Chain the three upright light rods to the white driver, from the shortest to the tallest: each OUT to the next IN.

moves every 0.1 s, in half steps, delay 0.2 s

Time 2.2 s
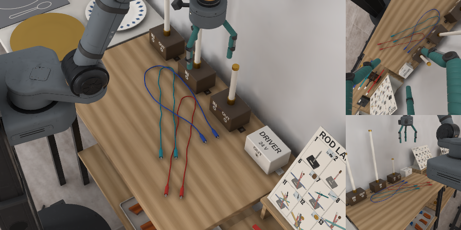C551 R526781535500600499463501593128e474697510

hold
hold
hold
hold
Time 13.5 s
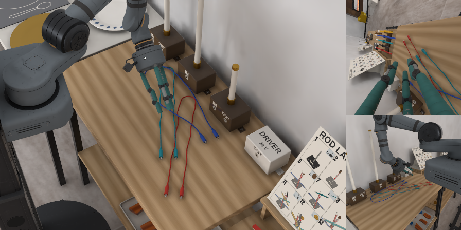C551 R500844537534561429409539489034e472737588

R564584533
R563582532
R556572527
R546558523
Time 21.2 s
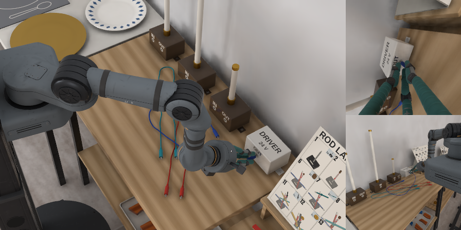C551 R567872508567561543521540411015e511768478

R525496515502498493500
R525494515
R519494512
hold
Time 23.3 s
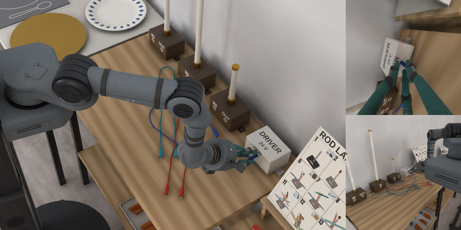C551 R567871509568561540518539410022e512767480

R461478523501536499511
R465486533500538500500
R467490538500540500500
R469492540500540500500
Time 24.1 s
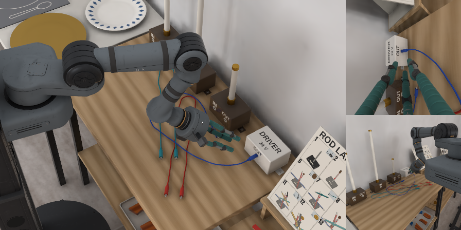C551 R552863517579561506476540411033e515762517

R471500546499540499500
R473502547499540499500
R473506547500540500500
R471508546501540501500
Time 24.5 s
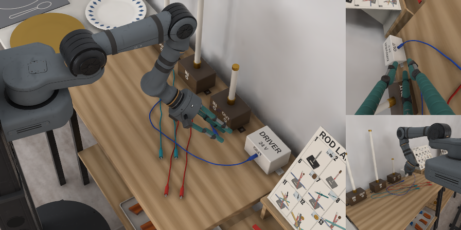C551 R545863528577561481449539423033e507762548

R471510546501540501500
R471512546500540500500
R474516546500540500500
R473518544501538501500
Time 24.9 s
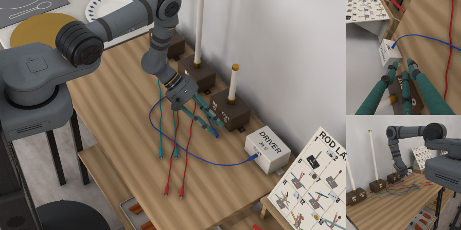C551 R540865537568561459429539441033e495760569

R475518540503538500500
R476522536501536499500
R482524525500530500500
R491524508501520501500
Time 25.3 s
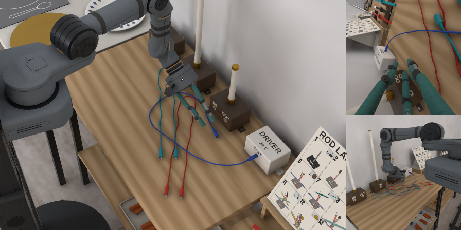C551 R534868546554561442416540464033e487764581

R499518496501510501500
R503510492
hold
R501500499500500500500
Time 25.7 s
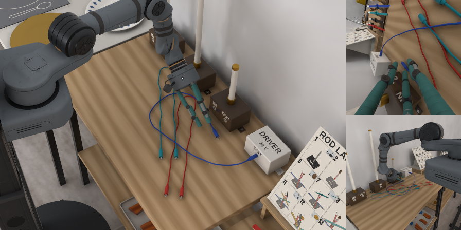C551 R532873547545561435411539476033e485771583

hold
hold
R519504496500500500493
R536510491
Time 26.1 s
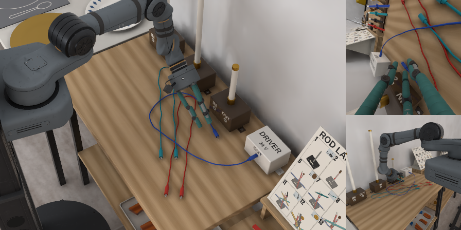C551 R533873547545561435411539476033e485771582

R539518489500502500500
R530522491
R516520493
R504514496503500500500
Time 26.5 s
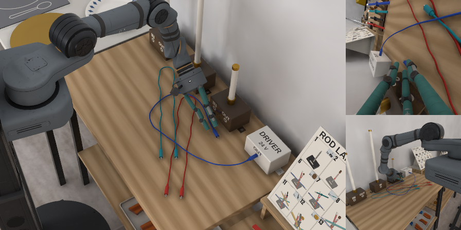C551 R538875545544561435411539476026e487775579

R493508496507504502500
R483502491510508505500
R481500491511510506500
R482500489510510507500
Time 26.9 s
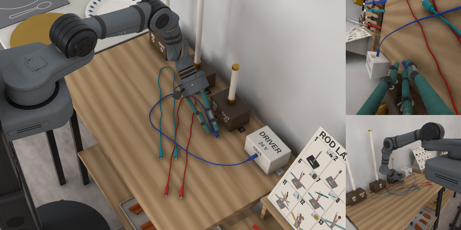C551 R540878544543563435410539478026e488778577

R488502492510510507500
R490502493510510507500
R495502494507508504500
hold
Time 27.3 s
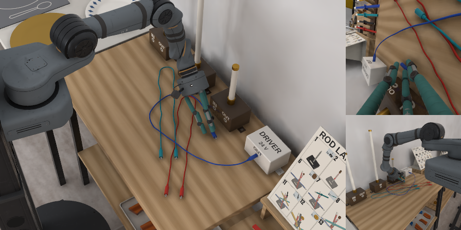C551 R536878543536570438408536488026e491772575

hold
hold
R503504500492496497500
R507508502485490492500
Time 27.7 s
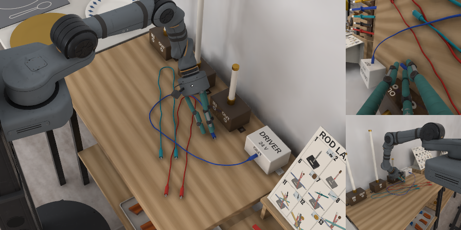C551 R535878542532572439407535492026e492770574

R506510503482488489500
R503512500485490492500
R501514499490494495500
R500514494496498498474
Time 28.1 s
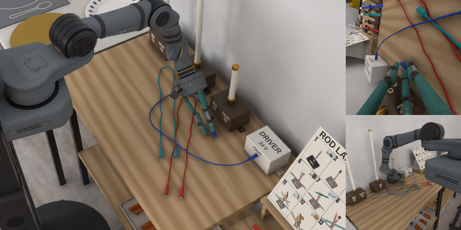C551 R536878543540565435409539483026e489776577

hold
R500506494500502503500
hold
hold
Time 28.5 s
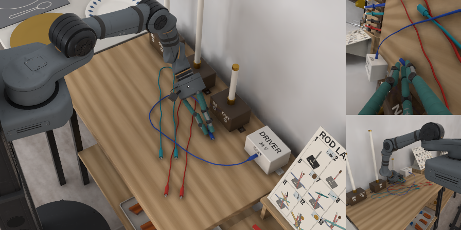C551 R537880543543561434411540479015e487780578

R500504497
hold
hold
hold
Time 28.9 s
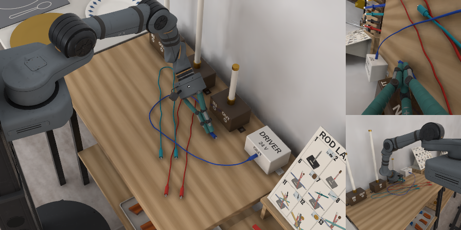C551 R537880543542562433410540480002e487780577

hold
R491492511500500500532
R481480523
R476472530
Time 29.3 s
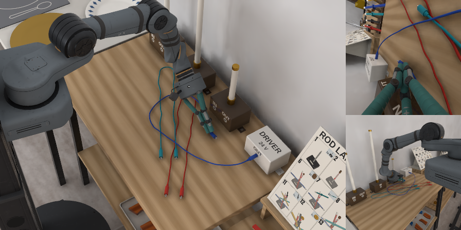C551 R537880543542562433410540480002e487780577

R475474526
R481480518
R488488511
R493494504
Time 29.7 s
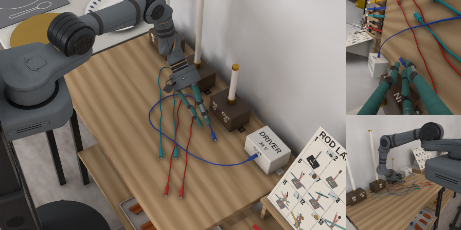C551 R532874549542562434411540480027e484774582

R497496503
R499498501
hold
hold
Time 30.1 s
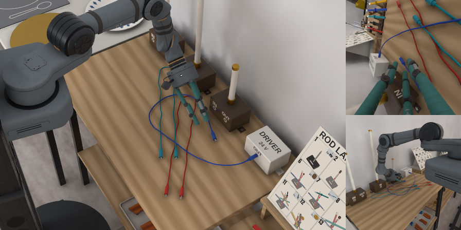C551 R530873550542562434410540480034e483772584

R521508478501500501493
R541516456503500503500
R546524449506502503500
R535526462
R521522478
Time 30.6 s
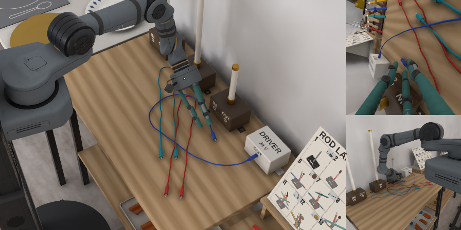C551 R533874547542562434410539480032e487773580

R509516492
R501512499
R501508499
hold
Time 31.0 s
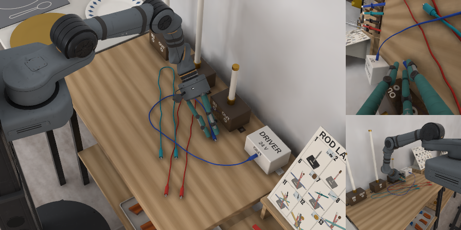C551 R539879540541564435410538481027e490778574

hold
R501504499501500501488
hold
hold
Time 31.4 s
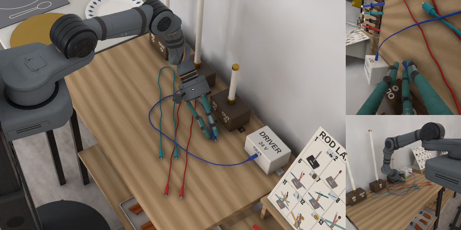C551 R539880540541564435410538481027e490778574

hold
hold
hold
R499494482
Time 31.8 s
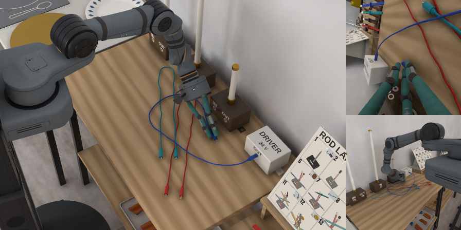C551 R540880540540564435409538482016e491778574

R499488460
R502490441
R502498432
R502506443
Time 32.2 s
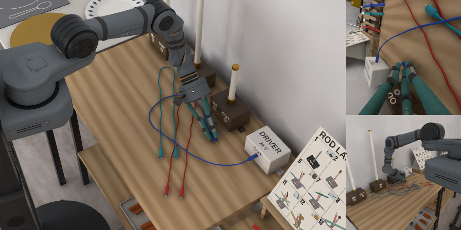C551 R539880537540564435409538482016e493776572

R500510467499500499510
R499506487
R500502497
hold
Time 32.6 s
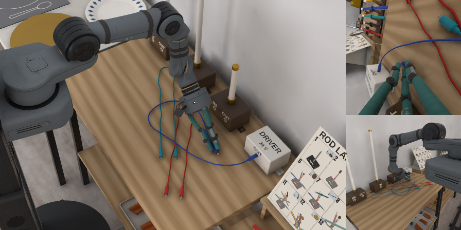C551 R540880525541564435410538482017e497775565

R499500501
R490488512499506501500
R479476525497512500507
R473472530497520497500
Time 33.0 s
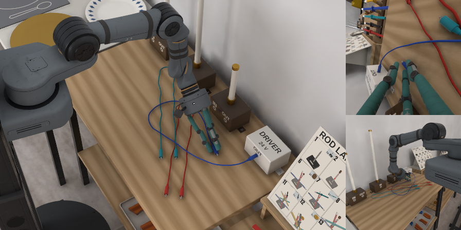C551 R540880524541564435410539481026e497775565

R469476526497526497500
R474482516497524500500
R481490509497516500500
R487494504497508500500
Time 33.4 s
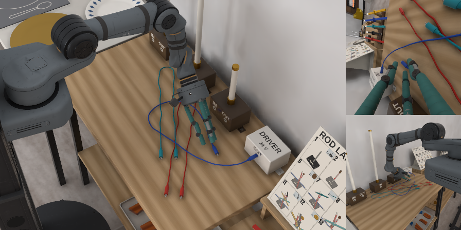C551 R535875529534563430409539491034e494773571

R491496503
hold
hold
hold
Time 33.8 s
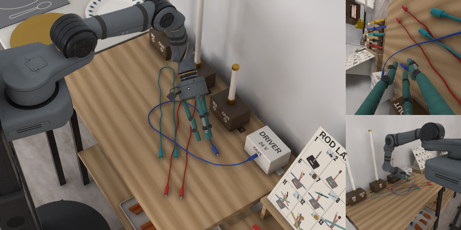C551 R531873531527561426408539499033e492773573

R520510489500500500493
R539520480
R540526476
R529526481501498499500
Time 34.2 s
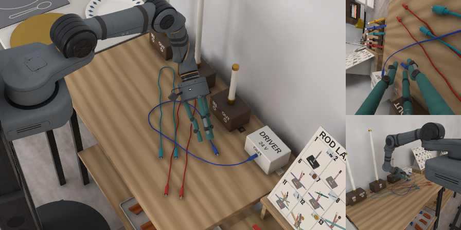C551 R533874530527561426408539499032e493774572

R515522489
R506514495
R501510499
R503508500
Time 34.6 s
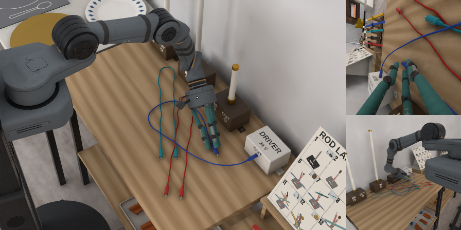C551 R539879526527561426408539499026e495781567

R501506501501500501473
hold
hold
hold
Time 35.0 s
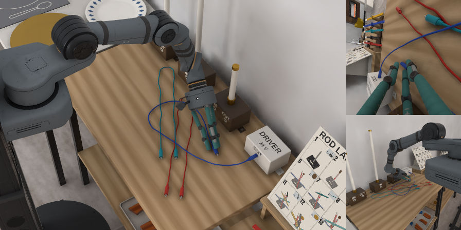C551 R539880526527561426408539499025e494783566

hold
hold
hold
hold
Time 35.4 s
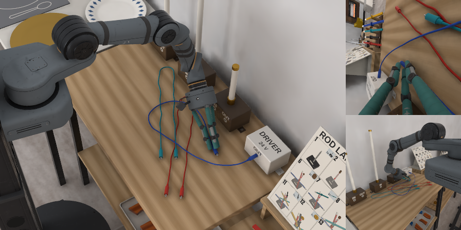C551 R539880526527562426408539499015e494783566

hold
hold
R499480499499490499500
R496460498499478499500
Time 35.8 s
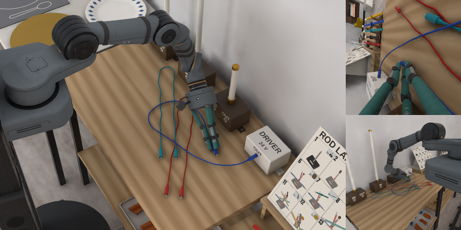C551 R539881526527562426408539499015e494783566

R490456507500468500500
R484466509499464501500
R480476513499462501500
R480482516499462501500
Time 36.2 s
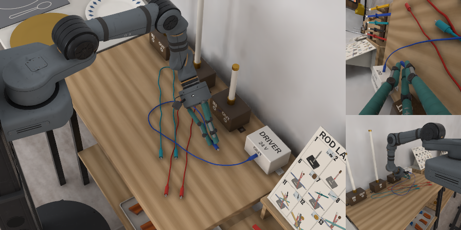C551 R539874527538562431409540486014e496772569

R478486520497462500500
R479490522497462500500
R479494525500462500500
R481496523500462500500
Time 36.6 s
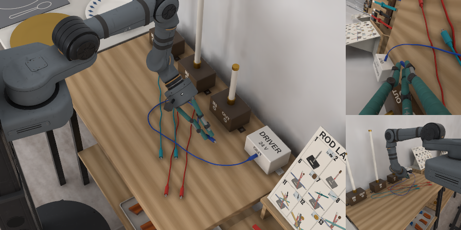C551 R534870531556562445417539460014e494765572

R479498522500462500500
R479500522499462499500
R481500523499462499500
R482502525500460500500e493528496
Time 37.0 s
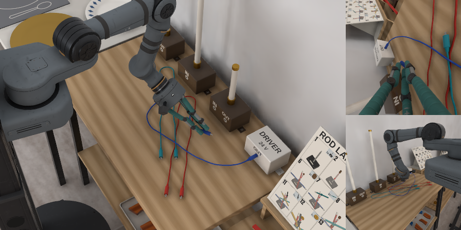C551 R530869536569562463432539438014e492766575

R484502523500460500500e498530489
R485504522499460499500
R485504525499462499500
R486504526500462500500
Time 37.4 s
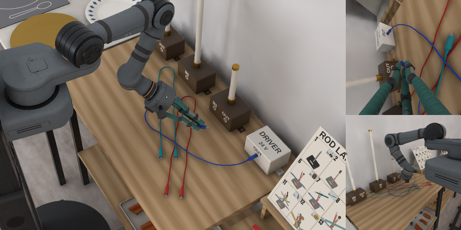C551 R526869541577562485453539421014e491772574

R489502527500460500500
R492504527500460500500
R498506527500460500500
R502506528500460500500
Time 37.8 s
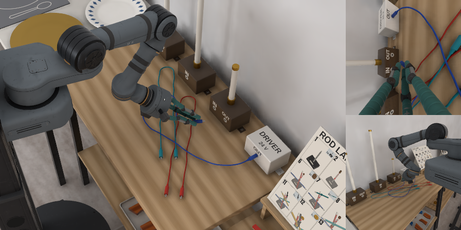C551 R522870548578562510481539410014e493779568

R510506526500460500500
R518508522500462500500
R522506518501468501500
R521504513501478501500
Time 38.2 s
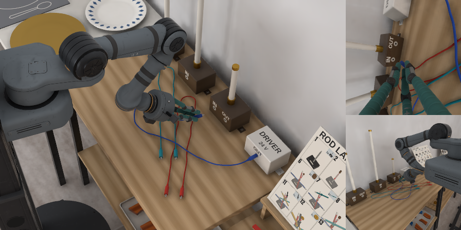C551 R522871553573562529504539408014e500780554

R515502508500488500500
R508502506500494500500
R504500502
hold
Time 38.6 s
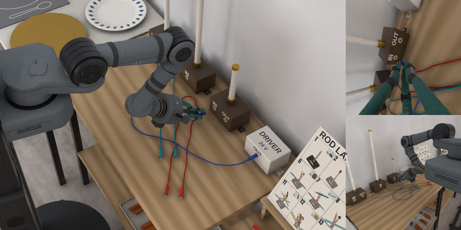C551 R526872556567562542520539410014e506777541

hold
hold
R510500505
R521500511500498500500
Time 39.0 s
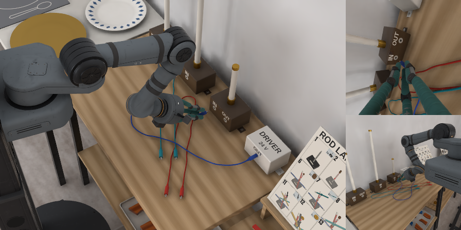C551 R527872556566562542521540410014e506777540

R522498512500496500500
R519498509
R514498506
R511498506
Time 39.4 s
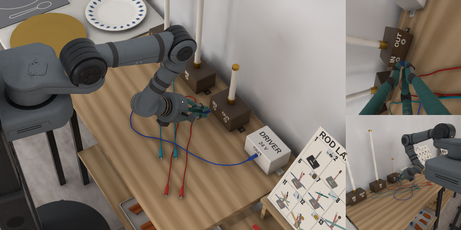C551 R531872558566561543522539411014e507775539

R512498508
R514500509500500497500
R514500509502500496500
R518496513
